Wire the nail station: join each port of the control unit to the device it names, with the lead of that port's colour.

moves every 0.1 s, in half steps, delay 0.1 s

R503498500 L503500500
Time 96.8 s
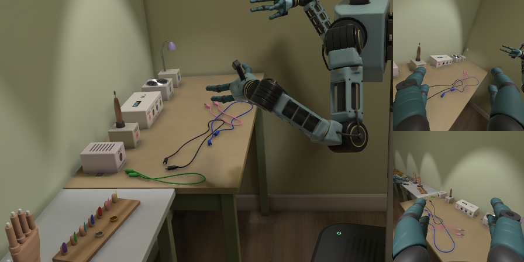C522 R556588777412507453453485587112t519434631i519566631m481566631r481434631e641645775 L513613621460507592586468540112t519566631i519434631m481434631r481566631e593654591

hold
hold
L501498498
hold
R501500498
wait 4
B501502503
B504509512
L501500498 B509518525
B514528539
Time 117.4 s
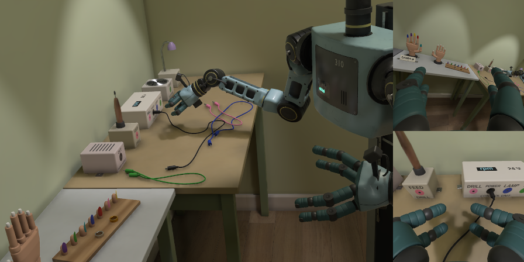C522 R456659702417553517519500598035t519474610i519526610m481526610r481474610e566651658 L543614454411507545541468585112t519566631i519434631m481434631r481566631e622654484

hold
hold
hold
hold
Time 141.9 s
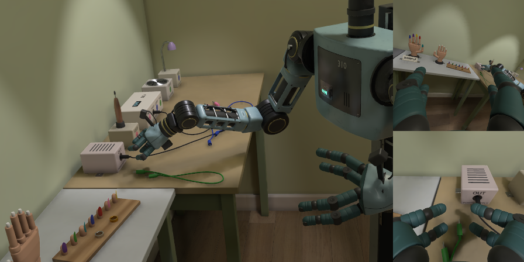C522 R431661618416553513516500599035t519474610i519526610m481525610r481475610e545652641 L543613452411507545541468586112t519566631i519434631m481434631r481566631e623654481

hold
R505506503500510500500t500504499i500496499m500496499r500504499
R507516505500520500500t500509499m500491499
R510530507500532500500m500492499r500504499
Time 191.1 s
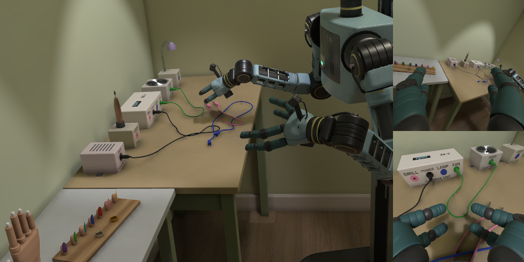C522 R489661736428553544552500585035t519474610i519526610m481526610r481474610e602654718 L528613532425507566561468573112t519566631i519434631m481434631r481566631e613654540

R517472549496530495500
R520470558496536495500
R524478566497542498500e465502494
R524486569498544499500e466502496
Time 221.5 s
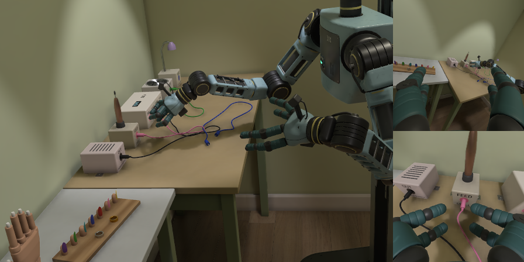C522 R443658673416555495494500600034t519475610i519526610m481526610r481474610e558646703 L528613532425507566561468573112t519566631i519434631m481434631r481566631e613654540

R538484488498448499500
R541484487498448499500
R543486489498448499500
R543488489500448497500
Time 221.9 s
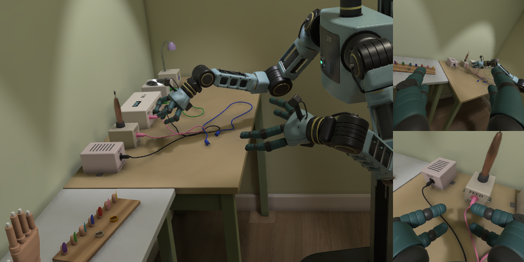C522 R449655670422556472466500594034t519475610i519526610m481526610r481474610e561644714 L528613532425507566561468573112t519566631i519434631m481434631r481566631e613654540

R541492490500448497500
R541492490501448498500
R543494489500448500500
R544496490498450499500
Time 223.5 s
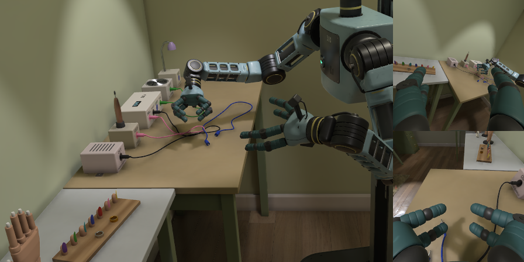C522 R479656662495555417400500506034t519475610i519526610m481526610r481474610e557636722 L528613532425507566561468573112t519566631i519434631m481434631r481566631e613654540

R541522495496454499500
R534520497496462499500
R526516499497472500500
R517510500498482499500
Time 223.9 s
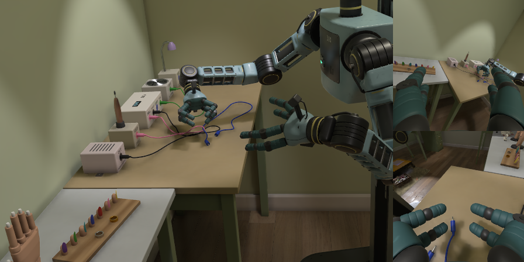C522 R486660661517553417402500480034t519475610i519526610m481526610r481474610e553635718 L528613532425507566560468573112t519566631i519434631m481434631r481566631e613654540

hold
hold
hold
hold
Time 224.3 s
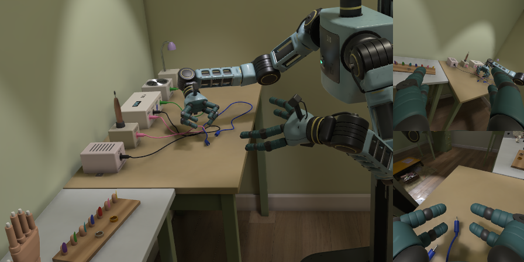C522 R488662661524552418404501472034t519475610i519526610m481526610r481474610e551634717 L528613532425507566561468573112t519566631i519434631m481434631r481566631e613654540

hold
hold
R503500500
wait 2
R506524502502510501500t500504499i500496499m500496499r500504499
R509546501502518501500
R510566503500520500500t500505499i500496499
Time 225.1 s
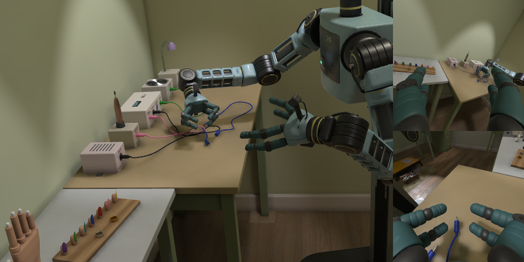C522 R489664661522553418403500475031t519476609i519524609m481524610r481476610e552635717 L528613532425507566561468573112t519566631i519434631m481434631r481566631e613654540

R508570503500516500500t500505500i500495500m500495500r500505500
R503560502t500505500i500495500m500495500r500505500
R502546501t500500501i500499500m500499500r500501500
R502526501t500502499i500497498m500497498r500503498
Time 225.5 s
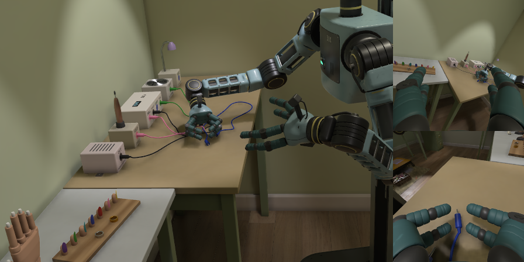C522 R489674661515553416401501483020t519482609i519519609m481519609r481481609e557639718 L528613532425507566561468573112t519566631i519434631m481434631r481566631e613654540

R503514500t500500501i500499500m500499500r500501500
Rt500502499i500497499m500497499r500503499
Rt500503498i500495498m500495498r500505498
R502500501t500505497i500494497m500493497r500507497
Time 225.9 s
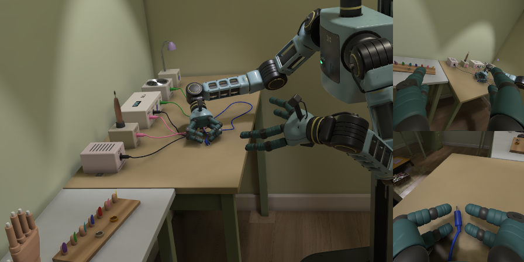C522 R489677661515553416401500483018t519483609i519517608m481517608r481483608e557640717 L528613532425507566561468573112t519566631i519434631m481434631r481566631e613654540

Rt500500501i500500501m500500501r500500501
Rt500498502
hold
Rm500503502r500497502
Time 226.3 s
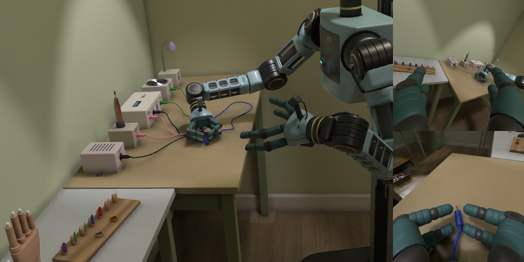C522 R489677661515553416401500483015t519484609i519515608m481515608r481485608e557640717 L528613532425507566561468573112t519566631i519434631m481434631r481566631e613654540

Rt500505500i500496501m500496501r500504501
Rt500505500
R499500502t500505500i500495500r500505500
Rt500505500i500495500m500495500r500505500
Rt500505500i500495500m500495500r500505500
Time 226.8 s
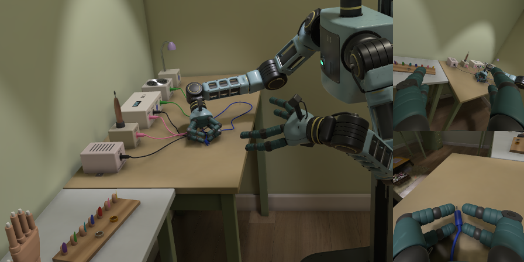C522 R489677662515553416401500483008t519488609i519512609m481512609r481488609e557639717 L528613532425507566561468573112t519566631i519434631m481434631r481566631e613654540

Rt500505500i500495500m500495500r500505500
Rt500505500i500495500m500501500r500499500
Rt500505500i500495500m500501499r500499499
R503502500t500505500i500495500r500499499
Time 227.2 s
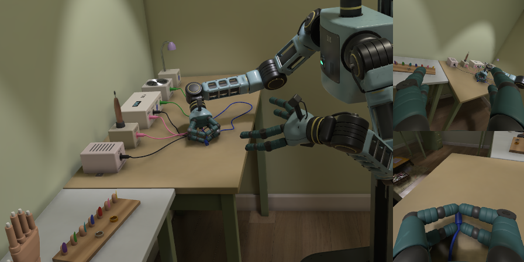C522 R489677662515553416401500483000t519494609i519507610m481510610r481491610e557639717 L528613532425507566561468573112t519566631i519434631m481434631r481566631e613654540

Rt500505499i500494499
Rt500502498i500497498m500499500r500501500
Rt500504496i500494495m500496498r500504498
Ri500493494m500495498r500505498
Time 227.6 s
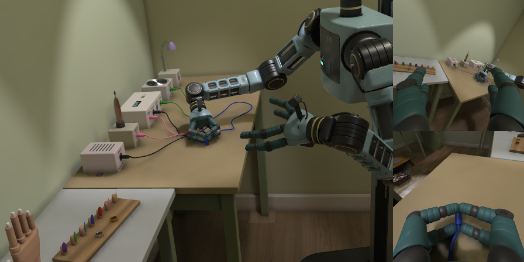C522 R489677662515553416401500483000t519495611i519507612m481511609r481490609e557639717 L528613532425507566561468573112t519566631i519434631m481434631r481566631e613654540

hold
Rm500495497r500505497
R502494501t500505496i500492494m500494497
R502488501m500494496r500506496
R502474501t500506496i500491493m500493496
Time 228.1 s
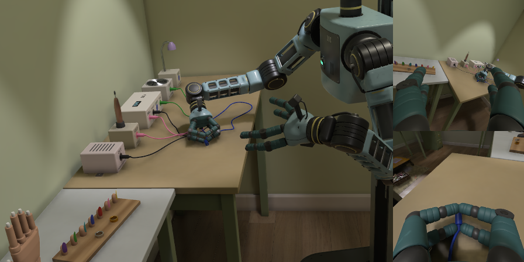C522 R489677662515553417401500483000t519495610i519506611m481510609r481491609e557639717 L528613532425507566561468573112t519566631i519434631m481434631r481566631e613654540

R503460500
R503450500
R502450501
R502464501
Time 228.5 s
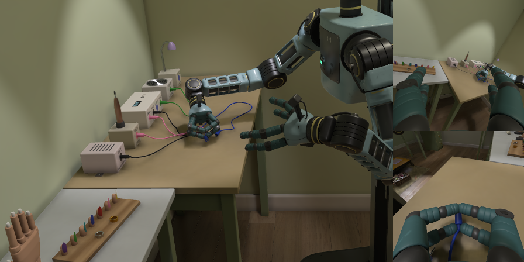C522 R489672661515553417401500483000t519496610i519506611m481510609r481491609e557639718 L528613532425507566561468573112t519566631i519434631m481434631r481566631e613654540

R502480501
hold
hold
hold
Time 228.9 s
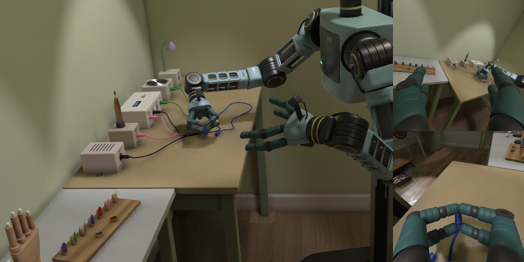C522 R489667662515553416401500483000t519496610i519506611m481510609r481491609e557638719 L528613532425507566561468573112t519566631i519434631m481434631r481566631e613654540

hold
B497494503
B493485508
B489473514
B486462519
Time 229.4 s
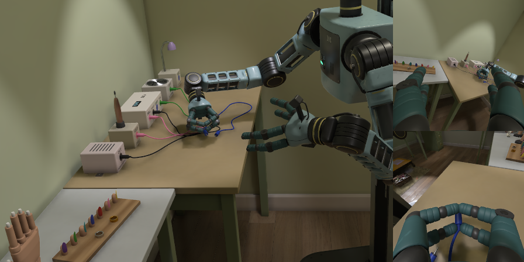C522 R489667662516553417402501482000t519496610i519506611m481510609r481491609e557638721 L529614533424507565560467573112t519566631i519434631m481434631r481566631e615654543

B482452524
B479445527
B478440530
B477437532
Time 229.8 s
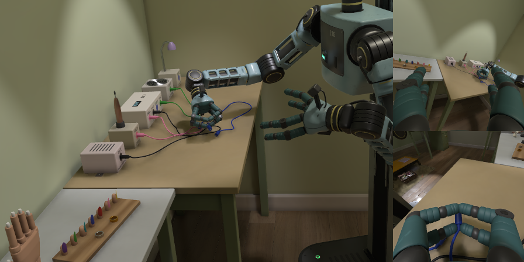C522 R494667673521553418403500476000t519496610i519506611m481510609r481491609e557638736 L542613547420507560555468577112t519566631i519434631m481434631r481566631e626654562

B476435533
B477437532
B478440530
B480446527
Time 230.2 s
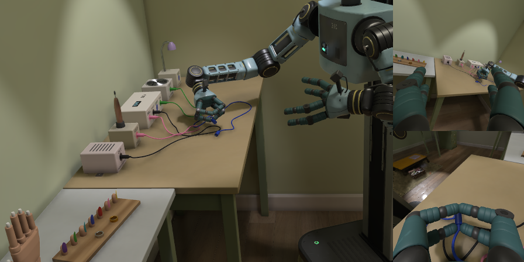C522 R498667689528553420406500467000t519496610i519506611m481510609r481491609e555638757 L557613568415507552548468582112t519566631i519434631m481434631r481566631e639654590

B482454524
B486463519
B490474513
B494485507
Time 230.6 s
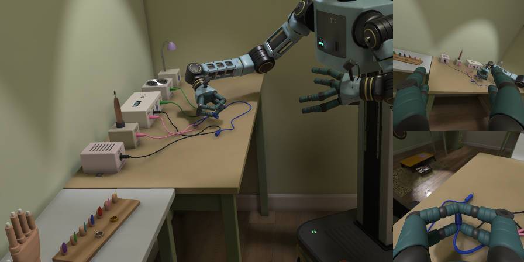C522 R500667701534553422408500460000t519496610i519506611m481510609r481491609e552638772 L568613584412507546542468585112t519566631i519434631m481434631r481566631e648654611

hold
hold
hold
hold
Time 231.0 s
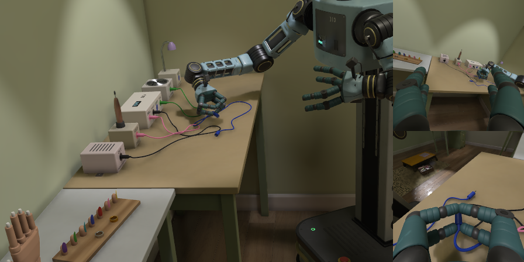C522 R500667703535553423409500459000t519496610i519506611m481510609r481491609e551638775 L569613587411507545541468586112t519566631i519434631m481434631r481566631e650654616

hold
hold
hold
hold
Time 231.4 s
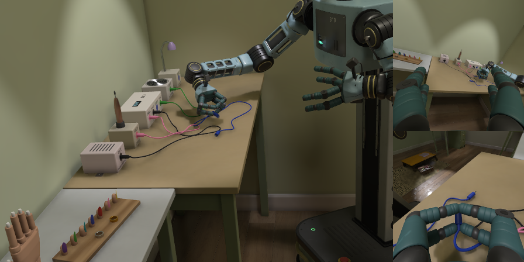C522 R500667703535553423409500459000t519496610i519506611m481510609r481491609e552638775 L569613587411507545541468586112t519566631i519434631m481434631r481566631e650654616

R497492505502512501500
R490484507502524501500
R482478514502536501500
R477476518502544501500
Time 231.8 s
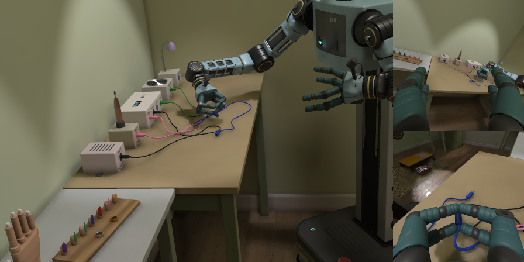C522 R499666703531554421407500464000t519496610i519506611m481510609r481491609e553638777 L569613587411507545541468585112t519566631i519434631m481434631r481566631e650654616

R475476521502548501500
R472478522503550500500
R471480523502550501500
R470482525502550501500
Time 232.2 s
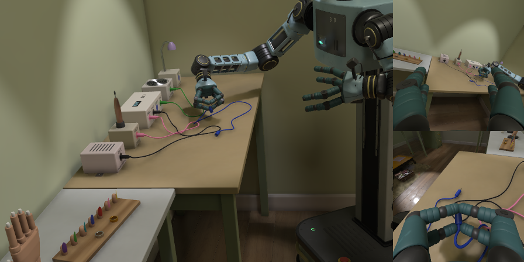C522 R494663706509555417401500489000t519496610i519506611m481510609r481491609e559640784 L569613587411507545541468586112t519566631i519434631m481434631r481566631e650654616

R470484528502550501500
R469486529500550500500
R468488531500550500500
R468492531500550500500
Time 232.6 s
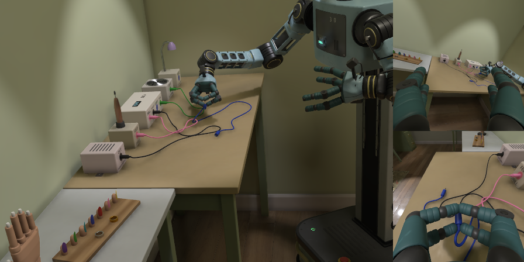C522 R489660710485556419402500518000t519496610i519506611m481510609r481491609e564640790 L569613587411507545541468586112t519566631i519434631m481434631r481566631e650654616

R467492533499550502500
R467494533499550502500
R466496534499550502500
R464498536499550502500
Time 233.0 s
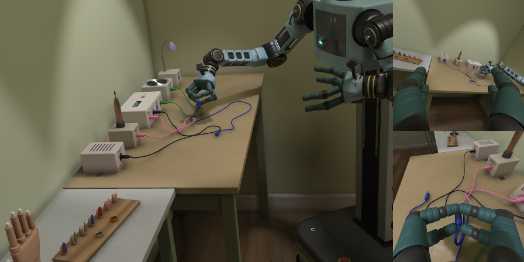C522 R482659716462556426411500545000t519496610i519506611m481510609r481491609e569640794 L569613587411507545541468586112t519566631i519434631m481434631r481566631e650654616

R464500536499550502500
R463502538499550502500
R465504539499550502500
R465504539499550502500
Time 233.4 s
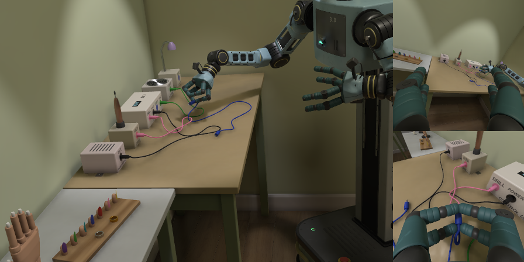C522 R475659722443555439427500569000t519496610i519506611m481510609r481491609e572642794 L569613587411507545541468586112t519566631i519434631m481434631r481566631e650654616

R465506539499552502500
R465508539502552501500
R465512539502552501500
R464514540502550501500
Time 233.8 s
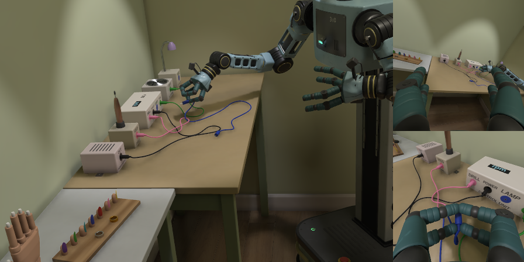C522 R469660729428554458450501586000t519496610i519506611m481510609r481491609e574647789 L569613587411507545541468586112t519566631i519434631m481434631r481566631e650654616

R463516538499550502500
R463518538500550503500
R464520536500552503500
R464522536502552501500e487518429
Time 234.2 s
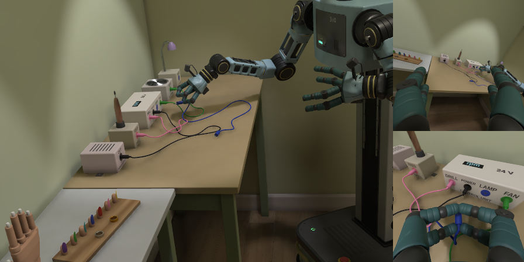C522 R462662736418554479476501597000t519496610i519506611m481510609r481491609e574652779 L569613587411507545541468586112t519566631i519434631m481434631r481566631e650654616

R465524532500550500500
R467526528500546500500
R474524523502538501500
R480518515502530501500
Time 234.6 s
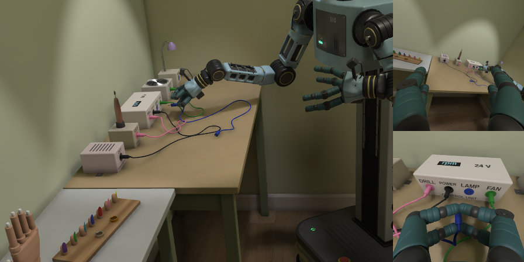C522 R456666742415553503504501600000t519496610i519506611m481510609r481491609e572654768 L569613587411507545541468586112t519566631i519434631m481434631r481566631e650654616

R487512508
R492506504500510500500
hold
hold
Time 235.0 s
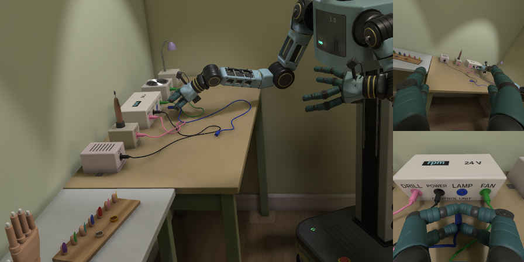C522 R453669744416553515517500599000t519496610i519506611m481510609r481491609e570654761 L569613587411507545541468586112t519566631i519434631m481434631r481566631e650654616

hold
R491500509
R484500516
R476498520
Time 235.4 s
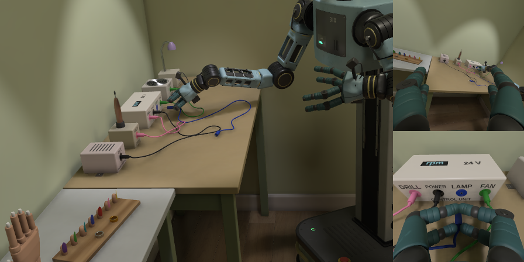C522 R452669744416553515518500598000t519496610i519506611m481510609r481491609e569654761 L570613587411507545541468586112t519566631i519434631m481434631r481566631e650654616

R474498519
R472498515
R472500512
R474498509
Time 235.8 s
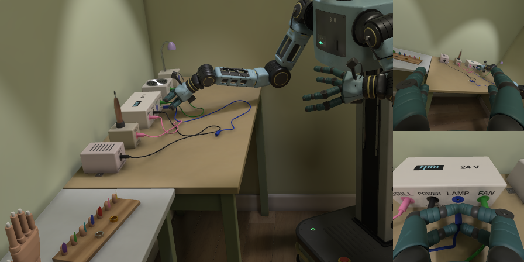C522 R447669747417553515518500598000t519496610i519506611m481510609r481491609e566652761 L569613587411507545541468586112t519566631i519434631m481434631r481566631e650654616

R478498506
R480498503
R482500502
R480500503
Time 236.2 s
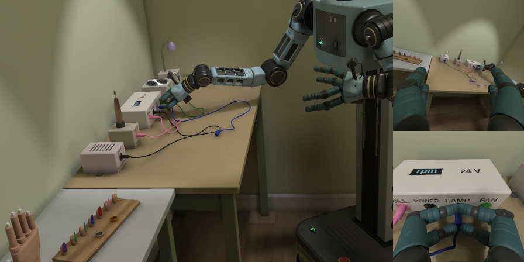C522 R444669748417553515518500598000t519496610i519506611m481510609r481491609e563651761 L570613587411507545541468586112t519566631i519434631m481434631r481566631e650654616

R479502505
R479502505
R475502507
R477502505
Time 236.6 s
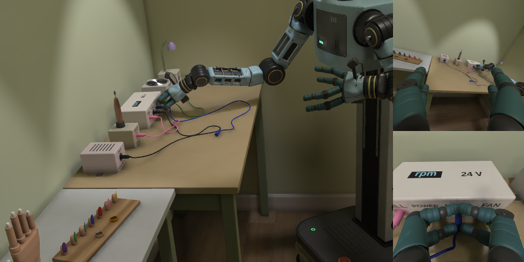C522 R441669748417553515518500598000t519496610i519506611m481510608r481490608e560649760 L570613587411507545541468586112t519566631i519434631m481434631r481566631e650654616

R473502507
R470502508r500507497
hold
R478500506
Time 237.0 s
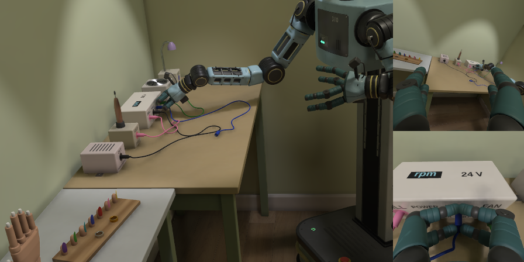C522 R441669748417553515518500598000t519496609i519506609m481510607r481490607e559648759 L571613587411507545541468586112t519566631i519434631m481434631r481566631e650654616

R484500506
R492500504
R495500504e499498509
R496500502t500504497i500493496m500495499r500505499
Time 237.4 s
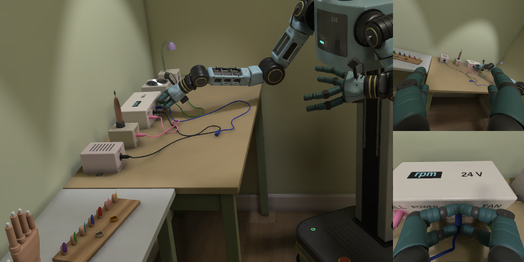C522 R441669748417553515518500598000t519496610i519506610m481510607r481490607e559649759 L570613587411507545541468586112t519566631i519434631m481434631r481566631e650654616

R495500504i500494496m500496499r500504499
hold
hold
R498500503t500503497r500504499
R503498502t500498499i500500498m500501500r500499500
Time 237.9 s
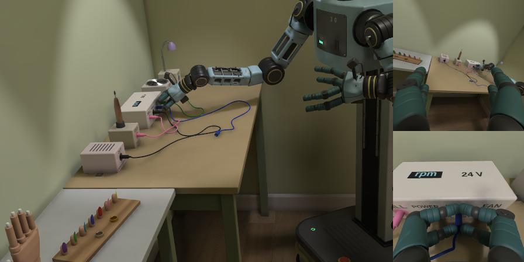C522 R441669748417553515518500598000t519496610i519507610m481510608r481491608e560649760 L570613587411507545541468585112t519566631i519434631m481434631r481566631e649654616

R509494501t500487501i500511500m500509502r500490502
R517488500t500483500i500518500m500515502r500484502
R530476497t500482501i500517501m500514502
R541464495t500489500i500511500
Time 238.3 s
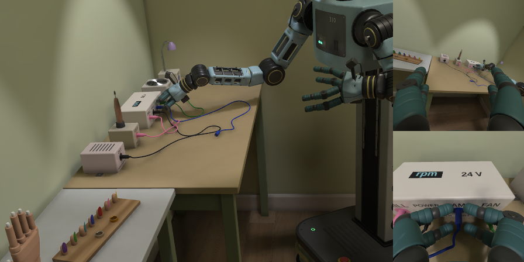C522 R442668748417553515518500598019t519482610i519518610m481519609r481481610e561649761 L569613587411507545541468586112t519566631i519434631m481434631r481566631e650654616

R543460494
R542458493
R532468496
R521478498
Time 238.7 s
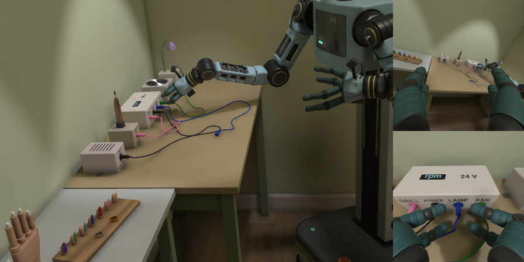C522 R449662747416553515518500598035t519474610i519525610m481525610r481475610e565652762 L570613587411507545541468586112t519566631i519434631m481434631r481566631e650654616

hold
R504496501
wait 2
R502504501 L502504501
R502516501e498516503 L502516501e500518500
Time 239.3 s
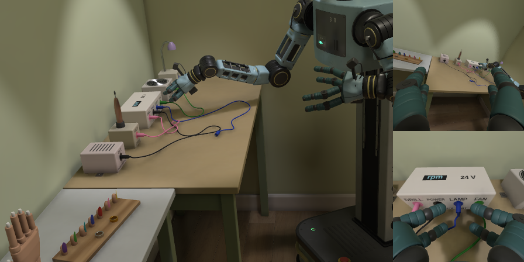C522 R451660746416553515518500598035t519474610i519526610m481525610r481475610e566652762 L569613587411507545541468586112t519566631i519434631m481434631r481566631e650654616

R502536501e498534503 L502536501e500536500
R502552501e499550502 L502552501e500552500
R502560501e500556500 L502560501e500556503
R502556501e500554500 L502556501e500556503
